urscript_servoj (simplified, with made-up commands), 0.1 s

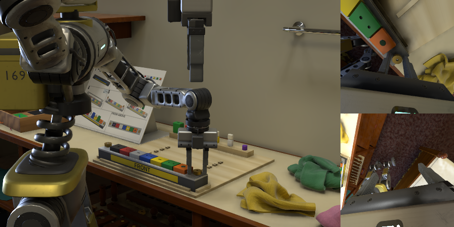R joints -3 115 32 112 -56 104 -145, 313 -345 1229, 0 0 -100, 0 -100 0, 110. L joints 28 44 -50 116 50 -97 141, 348 196 847, 0 0 -100, 100 -4 0, 32. Torso joints 472. Base. Camera 273 -1180 1361, 0 97 -24, 100 0 0
right: servoj([-0.0589, 2.0000, 0.5563, 1.9617, -0.9718, 1.8113, -2.5384])
right: rq_move(0)
left: servoj([0.4803, 0.7687, -0.8667, 2.0226, 0.8642, -1.6946, 2.4618])
left: rq_move(180)
set_torso([0.472])
set_base([0.000, 0.000, 0.0000])

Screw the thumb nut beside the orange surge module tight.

left: servoj([0.4949, 0.7801, -0.8889, 2.0261, 0.8703, -1.6797, 2.3610])
left: rq_move(179)
